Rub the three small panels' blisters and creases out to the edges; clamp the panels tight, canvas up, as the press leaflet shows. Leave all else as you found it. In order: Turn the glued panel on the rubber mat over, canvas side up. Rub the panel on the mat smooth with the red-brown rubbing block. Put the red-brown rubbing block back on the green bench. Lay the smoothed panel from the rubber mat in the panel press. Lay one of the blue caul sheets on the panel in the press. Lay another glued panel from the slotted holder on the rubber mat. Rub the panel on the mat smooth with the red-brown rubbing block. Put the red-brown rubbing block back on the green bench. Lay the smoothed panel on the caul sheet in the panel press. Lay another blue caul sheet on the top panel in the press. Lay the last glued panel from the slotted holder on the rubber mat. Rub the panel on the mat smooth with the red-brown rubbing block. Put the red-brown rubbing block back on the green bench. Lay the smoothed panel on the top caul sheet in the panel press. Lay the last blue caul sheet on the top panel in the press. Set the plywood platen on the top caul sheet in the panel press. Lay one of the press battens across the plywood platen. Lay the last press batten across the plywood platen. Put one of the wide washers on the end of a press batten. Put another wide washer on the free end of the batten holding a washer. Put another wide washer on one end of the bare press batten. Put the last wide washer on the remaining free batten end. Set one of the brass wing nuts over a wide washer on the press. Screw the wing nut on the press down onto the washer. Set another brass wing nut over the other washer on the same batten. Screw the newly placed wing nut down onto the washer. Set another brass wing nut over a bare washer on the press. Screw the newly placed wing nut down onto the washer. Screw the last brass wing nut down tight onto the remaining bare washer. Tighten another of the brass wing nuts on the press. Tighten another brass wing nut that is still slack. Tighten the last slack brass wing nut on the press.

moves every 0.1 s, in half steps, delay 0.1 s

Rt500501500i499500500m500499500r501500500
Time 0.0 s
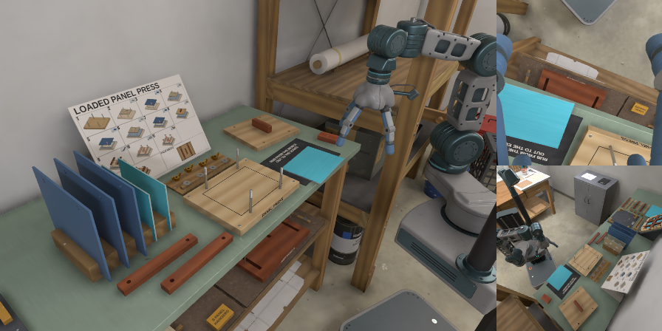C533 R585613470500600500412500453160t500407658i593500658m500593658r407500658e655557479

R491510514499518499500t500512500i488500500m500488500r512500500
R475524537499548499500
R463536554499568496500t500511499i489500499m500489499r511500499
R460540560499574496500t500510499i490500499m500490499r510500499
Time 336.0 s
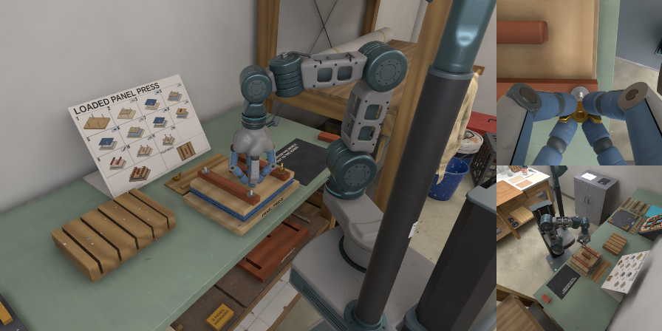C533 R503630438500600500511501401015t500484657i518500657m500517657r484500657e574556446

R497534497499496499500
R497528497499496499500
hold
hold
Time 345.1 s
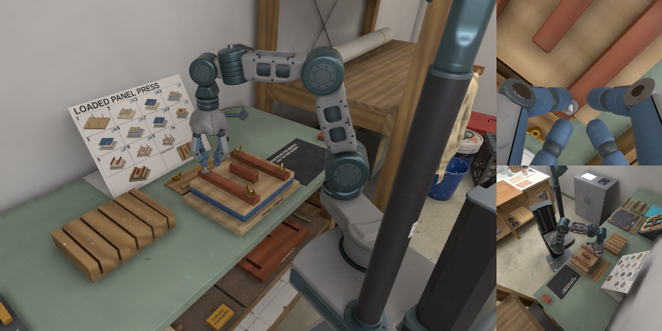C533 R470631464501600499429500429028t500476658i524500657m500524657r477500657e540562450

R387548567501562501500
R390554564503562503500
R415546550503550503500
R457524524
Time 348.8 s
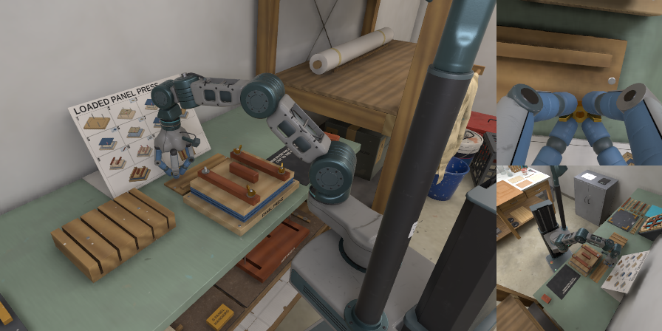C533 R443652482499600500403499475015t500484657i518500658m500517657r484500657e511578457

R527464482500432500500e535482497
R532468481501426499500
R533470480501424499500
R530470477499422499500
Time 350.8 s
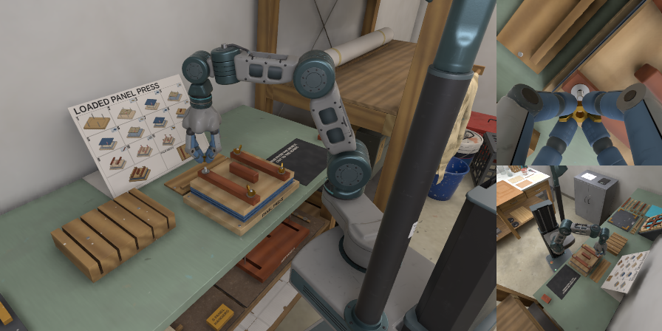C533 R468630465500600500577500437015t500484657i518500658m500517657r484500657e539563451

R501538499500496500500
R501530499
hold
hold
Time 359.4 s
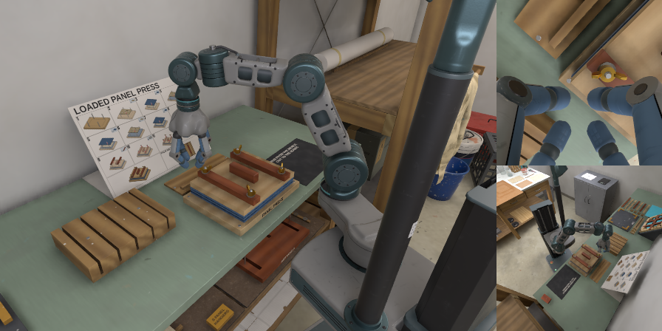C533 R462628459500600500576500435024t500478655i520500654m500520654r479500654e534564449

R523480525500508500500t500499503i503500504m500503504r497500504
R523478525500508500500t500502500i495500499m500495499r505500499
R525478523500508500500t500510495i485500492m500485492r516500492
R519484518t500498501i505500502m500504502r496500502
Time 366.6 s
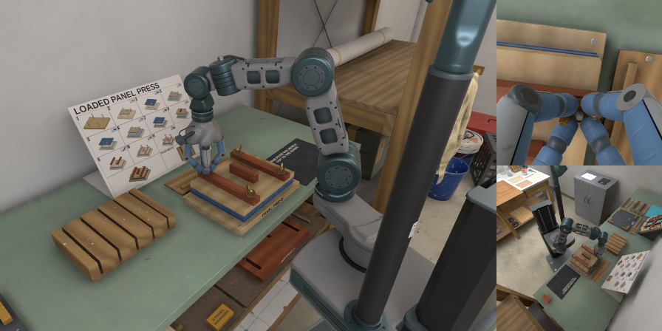C533 R469640465500600500480500598011t500485656i516500657m500515657r485500657e537561448

hold
R497496497501512501500
R497496497501522501500
R497496497499518501500
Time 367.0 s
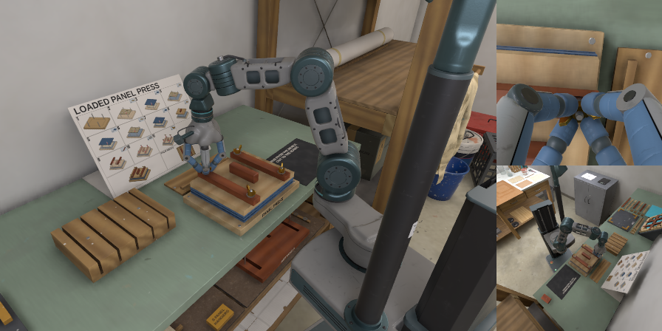C533 R469640465500600500486500599011t500485656i516500657m500515657r485500657e537561448

hold
hold
hold
R499500499500500500500
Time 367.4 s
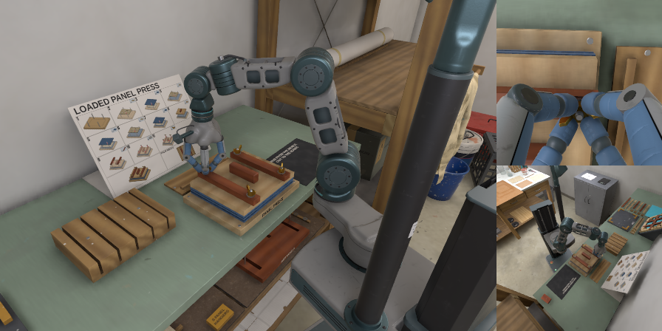C533 R469640465500600500487500599011t500485656i516500657m500515657r484500657e537561448

hold
hold
hold
R500500500500500500500
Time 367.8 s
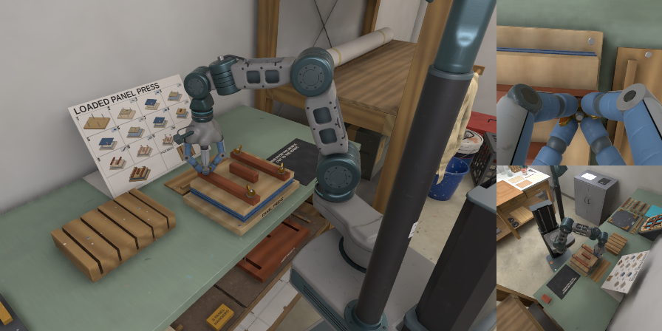C533 R469640465500600500484500599011t500485656i516500657m500515657r485500657e537561448

hold
Rt500521487i468499478r532499478
hold
Rt500515491i476499486m500474483r523499486
R499496499500486500500t500505498i493500497m500492496r507500497
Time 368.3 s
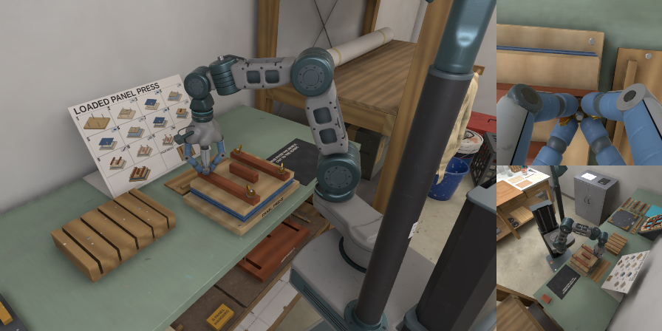C533 R469640465500600500482500598011t500485656i516500657m500515657r485500656e537561448

R497494497501464501500t500499500i501500500m500501500r499500500
R497492497501468501500t500497500i503500500m500503500r497500500
R497484497t500496499i504500499m500504499r496500499
R499466499i504500500m500502499
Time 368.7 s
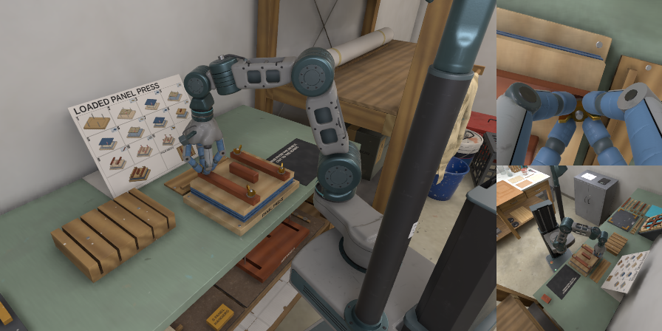C533 R468638465500600500464500593018t500482656i519500657m500519657r481500657e538561448

R503452500500496500500t500498500
R514456500500476500500m500502500r499500500
R525472501499452499500t500498501m500502501r498500501
R537486501499436499500i501500500m500502501
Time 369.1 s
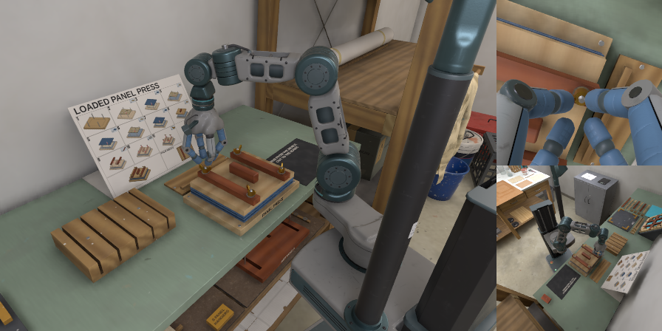C533 R471630465500600500449500586023t500479656i521500657m500521657r479500657e541560447

R542492501500428500500t500498501m500502501r498500501
R544492500500424500500i501500500
R542494501501424499500
R542496501500424497500
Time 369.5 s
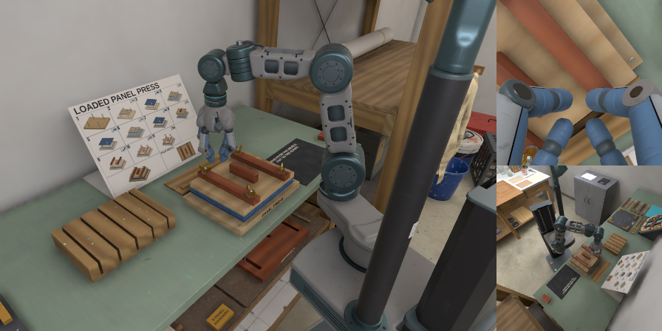C533 R479629465499600500415499553026t500478657i522500657m500522657r478500657e548558448

R542494501499424499500
R544492500500422500500
R544494500500424500500
R542494501499424499500
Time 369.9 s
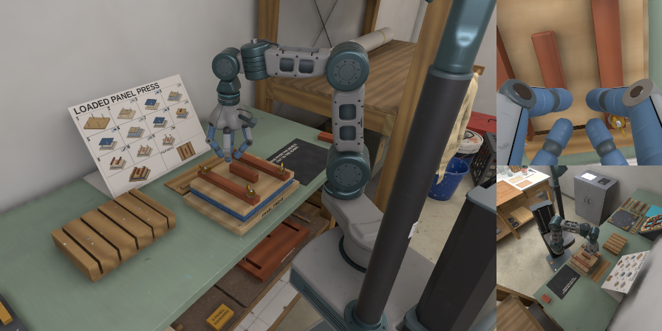C533 R489627465499600500400499493026t500478657i522500657m500523657r478500657e559557447

R542494501499424499500
R542494501500424500500
R544494500500424500500
R542494501501422499500
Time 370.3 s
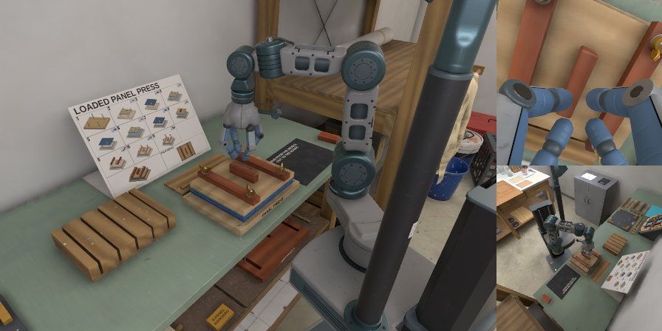C533 R497626466499600500415499447026t500478657i522500657m500523657r478500657e566557447

R542494501500422497500
R542494501499424499500
R542494501500424500500
R544494500500424500500
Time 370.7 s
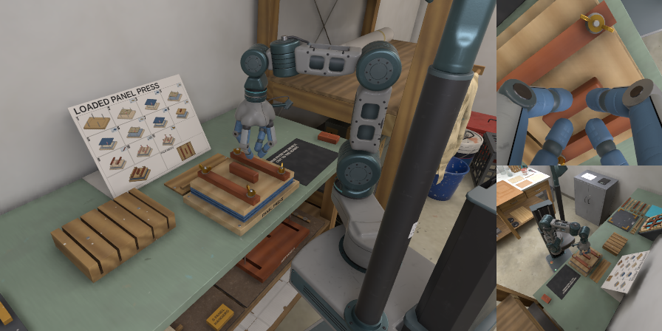C533 R507625466500600500463500407026t500478657i523500657m500523657r478500657e577556446

R542494499500424500500
R541494500499424499500
R542494501499424499500
R542494501500422500500
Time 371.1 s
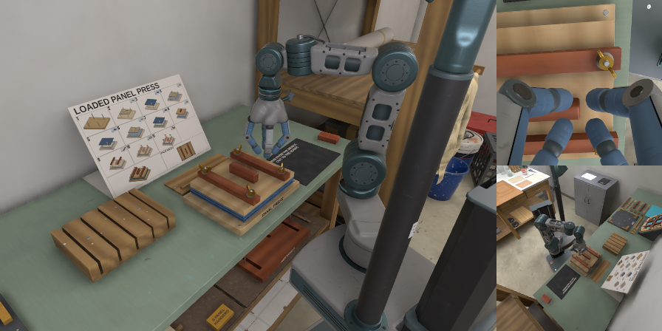C533 R516624466500600500518500402026t500478657i523500657m500523657r478500657e585556445

R542494501500422500500
R542494501500424500500
R538494500500432500500
R524496499500458500500
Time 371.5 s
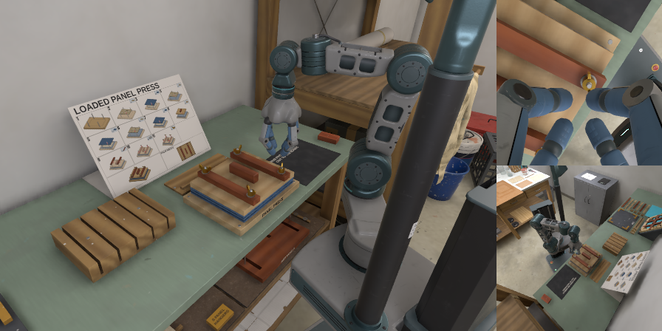C533 R525622467500600500566500425026t500478657i523500657m500523657r478500657e593557443

hold
R499500501500498497500
hold
R500500500500500500500
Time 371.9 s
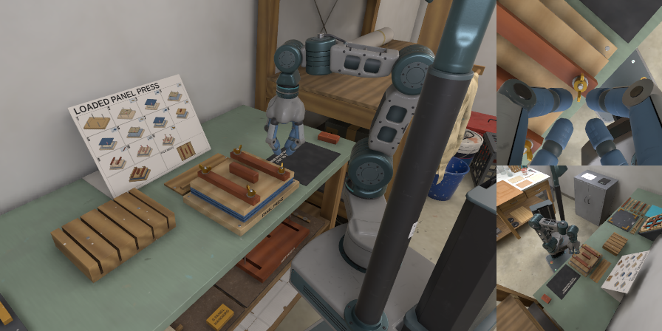C533 R526622467501600500571499430026t500478657i523500657m500523657r478500657e594557443

hold
hold
R500504500
R501528499
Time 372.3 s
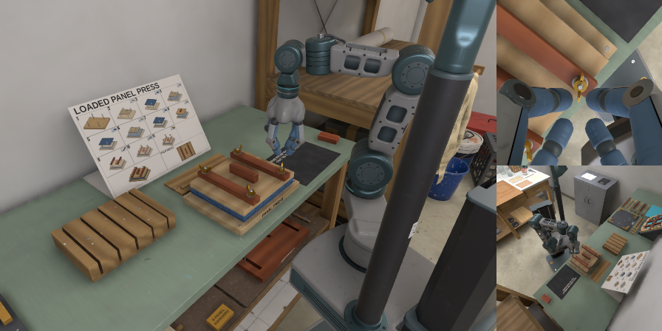C533 R526622467500600500571500430026t500478657i523500657m500523657r478500657e594557443

R503554500
R501566501
R500562500
R501548499
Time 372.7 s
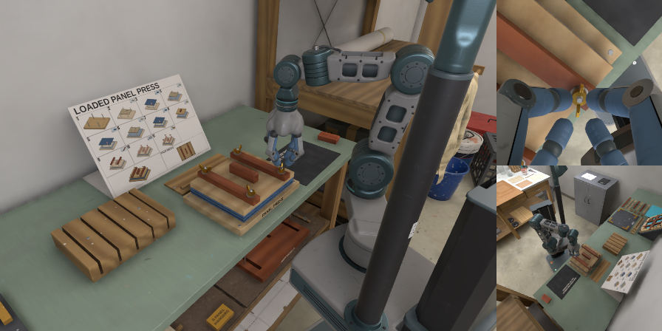C533 R526635467501600500571499430026t500477657i523500657m500523657r478500657e593557443

R501532499500508500500t500504500i496500500m500495500r505500500
R500516500501546501500
R499506501501588501500t500505500i496500500m500495500r505500500
R500500500501610501500t500505500i496500500m500495500r505500500
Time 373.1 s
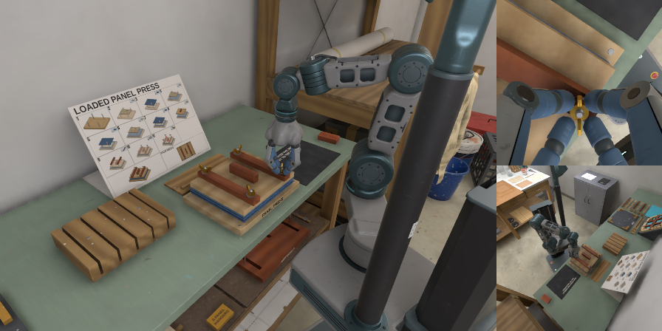C533 R526639467500600500545500411019t500481657i519500657m500519658r482500657e592557443

R500500500500614500500t500502500i496500500m500499500r505500500
R499500499500614500500t500500499i496500500r503500500e498498504
R500500500500614500500t500506497i493500497m500490496r507500496
R500500500500614500500t500516491i480500488m500477487r521500487
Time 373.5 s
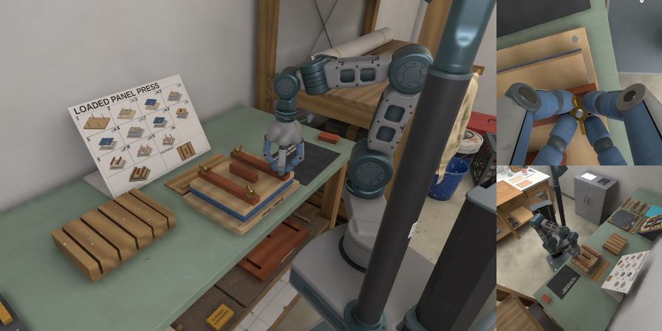C533 R526639467500600500475500403019t500481658i517500658m500519658r484500658e592557443

R500500500500614500500t500524486i469500478m500465477r533500477
R500500500500614500500t500525485i467500476m500464475r535500475
R499498499500614500500m500466476
R499498499500608500500
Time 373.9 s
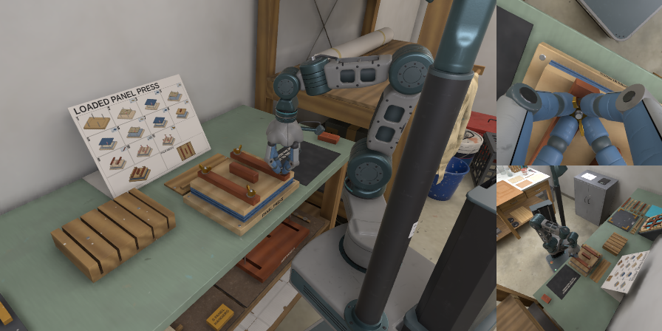C533 R526640467500600500412500453012t500484657i515500656m500515657r485500657e592557443

R500498497500600500500i469500478
R500498497500590500500
R500498497500580500500
R500498497500572500500
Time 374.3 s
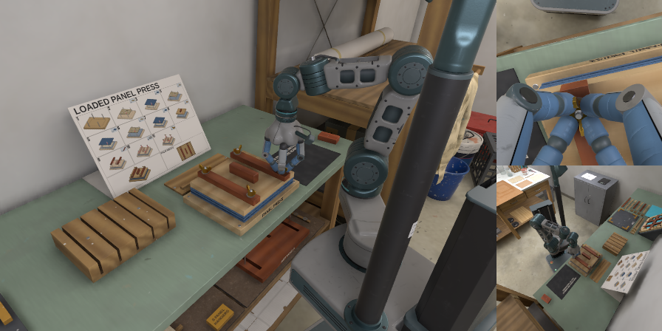C533 R526640467500600500402500520012t500484656i515500656m500515657r485500657e592557442

R500498497500566500500
R500498497500558500500
R500498497500548500500e500498506
R500498497499530499500
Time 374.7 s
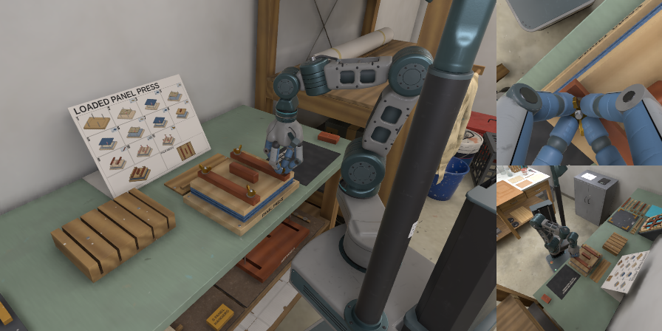C533 R526640467500600500423500564012t500484656i515500656m500515657r485500657e592557442

R500498497500514500500
hold
hold
R500498497499514499500
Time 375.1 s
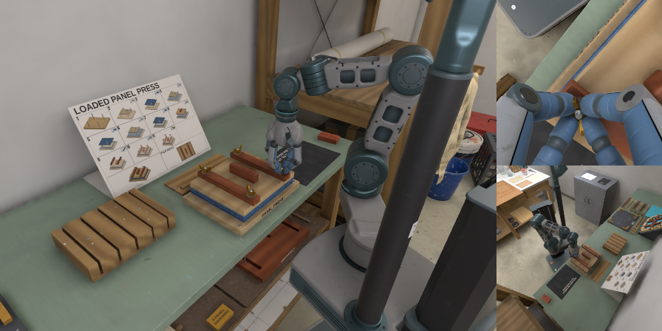C533 R526640467500600500427500568012t500484656i515500656m500515657r485500657e592557442

R500498497499526499500
R500498497500520500500
hold
hold
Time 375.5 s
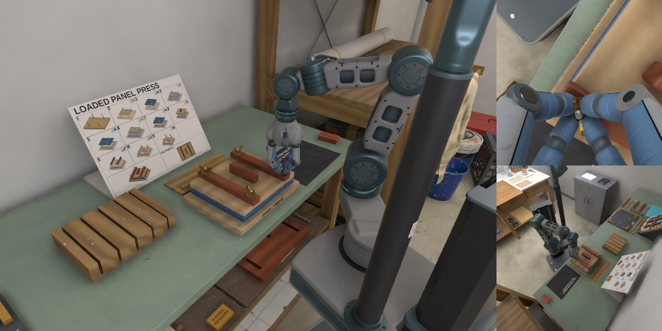C533 R526640467500600500435500576012t500484656i515500656m500515657r485500657e592557442

R499498496500512500500
R499498496500522500500
R500498497500518500500
hold
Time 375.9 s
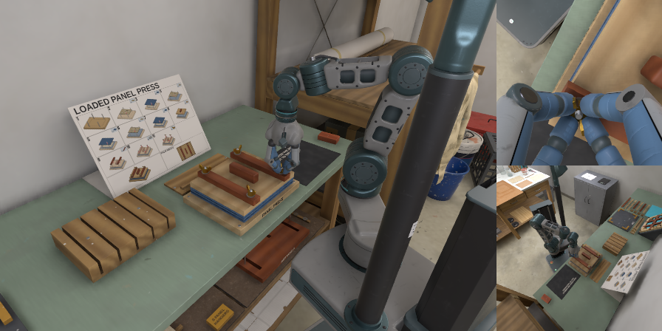C533 R526640467500600500442500581013t500484656i515500656m500515657r485500657e592557442

hold
R500498497499478499500t500518490i476499485m499473483r527500482
R500496497499456499500t500506497i491500496m500490495r510500495
R500494497500466500500t500499500i501500500m500501500r499500500
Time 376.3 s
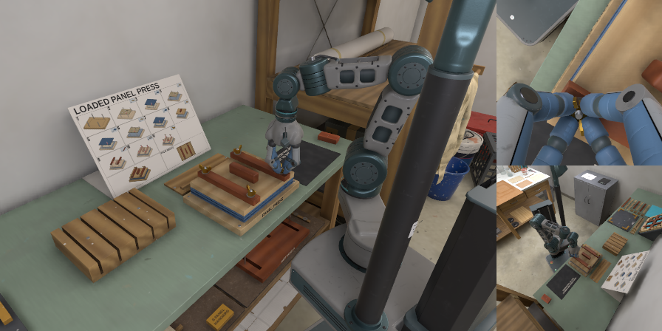C533 R526639467501600500430500571012t500484656i515500656m500515657r484500657e592557442

R500488497500486500500t500496500i503500500m500504500r497500500
R500468497t500495500i504500499m500505500r496500499
R497450497500496500500
R489454488500474500500i504500500m500504500r496500500
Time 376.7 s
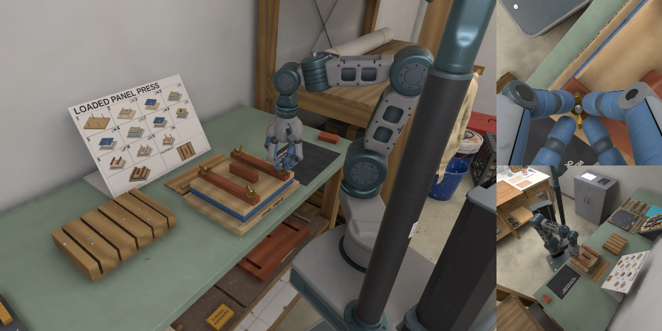C533 R526633466500600500425500566022t500479657i519500656m500520657r481500657e593558442

R482470478499448499500i503500501m500503500r497500500
R474482469499430499500t500499500i503500501
R471488467500422500500t500499501i502500501
R470490465499420501500t500499501
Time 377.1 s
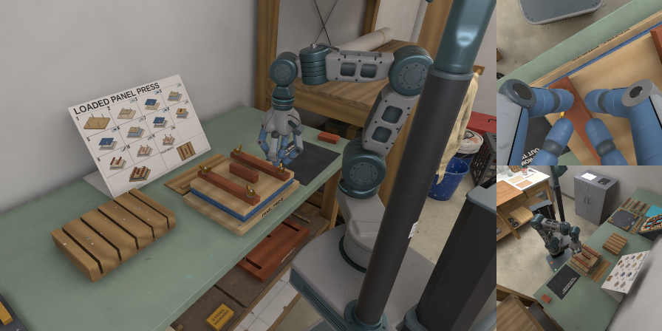C533 R521628461500600500403500526026t500478657i522500657m500523657r478500657e591557443

R470492465500420500500i501500501
R471492467500420500500
R471490467500420500500
R471490467499420499500
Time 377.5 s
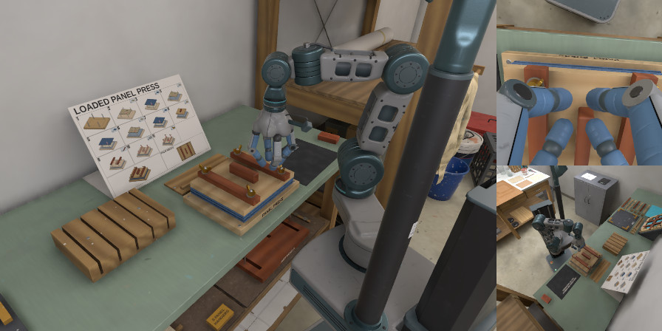C533 R515626453500600501405500468026t500477658i523500658m500523657r478500657e587557445

R470492465499420499500
R470492465499420501500
R471492467499420501500
R473492465500420500500
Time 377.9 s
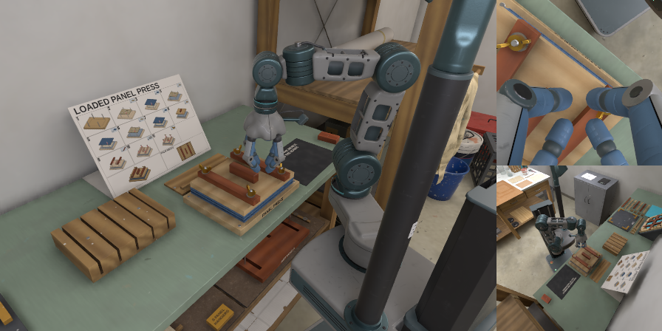C533 R510625447500600500434500425026t500477658i523500658m500523657r478500657e583557446

R470492465500420500500
R470490465500420500500
R473490468500424500500
R484494480499452501500
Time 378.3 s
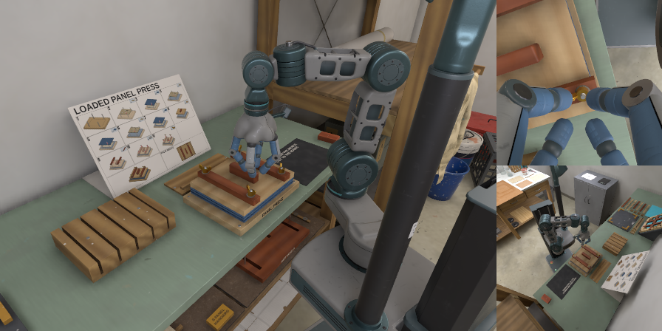C533 R504623439500600500486500401026t500477658i523500658m500523657r478500657e576556446

hold
R501500501500498500500
hold
hold
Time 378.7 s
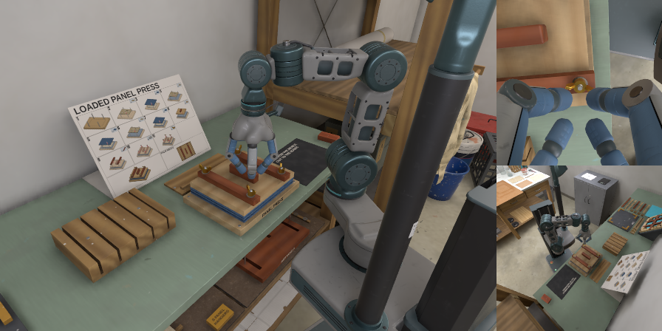C533 R503622438500600500501500400026t500477658i523500658m500523657r478500657e574556446

hold
R500512500500510500500
R499524499500522500500
R500530500500526500500
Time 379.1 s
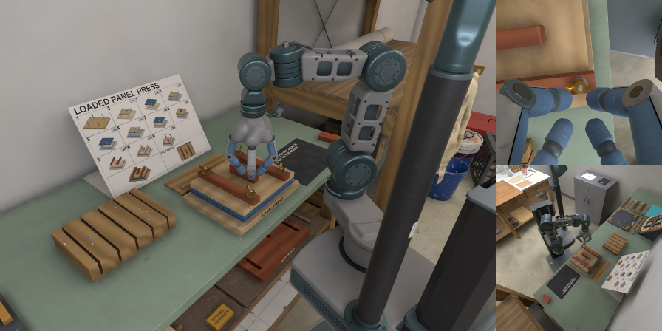C533 R503624438501600500496500400026t500477658i523500658m500523657r478500657e574556446

R500526500500524500500
R500516500500516500500
R500506500
hold
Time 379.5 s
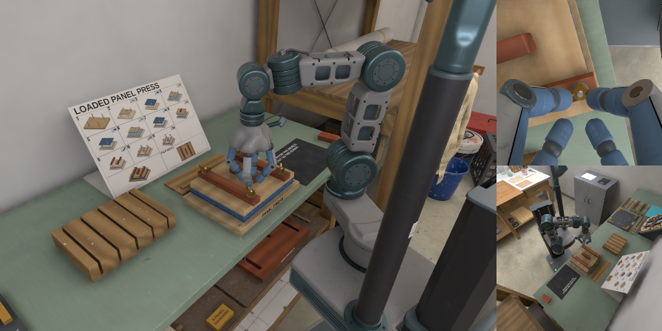C533 R502629438501600500481500402026t500477658i523500658m500523657r478500657e573556445

hold
hold
R500528500
R501554499
R501554499
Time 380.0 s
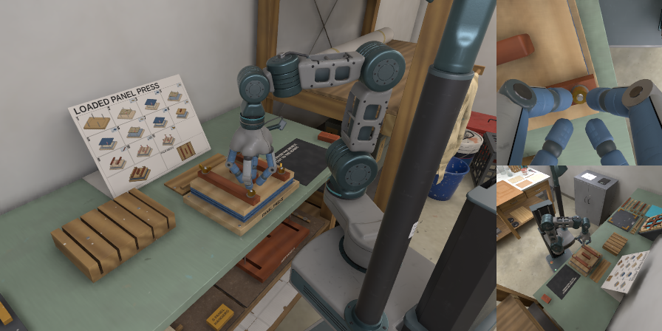C533 R503633438501600500481500402026t500477658i523500658m500523657r478500657e573556445

R500538500500506503500t500505500i495500500m500495500r504500501
R500520500500546503500
R500506500500588500500t500505500i494500500r504500500
R500500500500610500500t500503500i499500500m500495500r506500500
